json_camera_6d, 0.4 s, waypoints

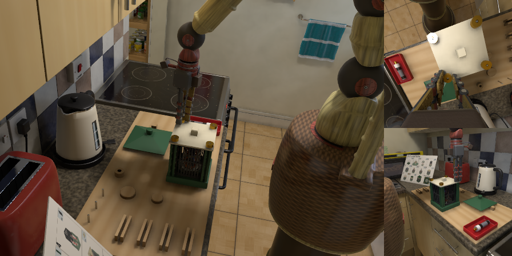R -35 -38 1220, -12 83 54, -43 45 -78, 23. Camera 1738, 11 -84 -54
{"arm": {"position": [-0.035, -0.038, 1.220], "rotation": [0.895, 0.324, -0.308, -0.431, 0.446, -0.784], "gripper": 0.023}}

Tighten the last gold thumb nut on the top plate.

{"arm": {"position": [-0.034, -0.039, 1.221], "rotation": [0.894, 0.325, -0.309, -0.433, 0.446, -0.783], "gripper": 0.012}}
